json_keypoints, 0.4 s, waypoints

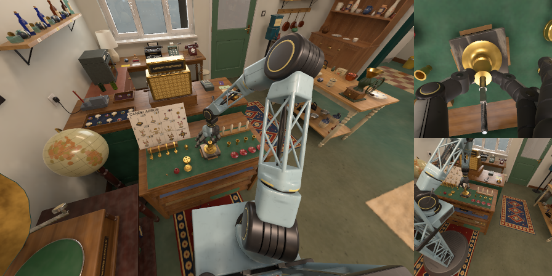R 648 80 128, 0 2 -100, 8 100 2, 20, tips 0 -23 175, 30 99 175, 0 20 178, -30 99 175. Base. Head -8 49. Camera 17 192 909, 65 -9 -75, -14 -99 0
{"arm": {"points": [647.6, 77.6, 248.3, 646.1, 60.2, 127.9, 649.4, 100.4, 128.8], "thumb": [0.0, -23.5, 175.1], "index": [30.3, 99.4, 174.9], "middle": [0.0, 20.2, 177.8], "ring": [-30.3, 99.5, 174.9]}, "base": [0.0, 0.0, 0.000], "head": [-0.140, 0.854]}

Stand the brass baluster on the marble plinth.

{"arm": {"points": [647.6, 77.9, 242.5, 647.0, 67.7, 122.2, 649.1, 93.5, 122.8], "thumb": [0.0, -10.0, 170.5], "index": [30.3, 99.2, 175.0], "middle": [0.0, -0.9, 169.7], "ring": [-30.3, 99.3, 175.0]}, "head": [-0.142, 0.854]}
